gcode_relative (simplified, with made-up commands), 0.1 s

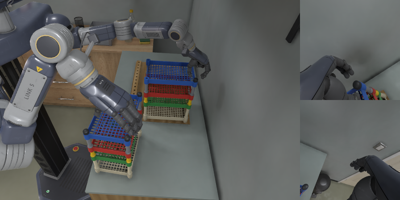R 561 -209 524, 0 0 -100, 100 0 0, 96, tips 15 -12 123, 21 106 124, 4 106 125, -13 107 122, -28 104 102. L 735 279 357, 0 0 -100, -97 -25 0, 42, tips 15 -18 124, 23 -75 126, 7 -75 126, -10 -40 66, -22 -39 59. Base. Camera 733 -520 945, -19 68 -71, 95 30 4

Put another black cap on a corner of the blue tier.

T1 G91 G1 X0.0 Y-0.3 Z0.0
T2 G91 G1 X-14.9 Y-1.2 Z7.6 A0.0 B0.1 C-0.5 S41.8
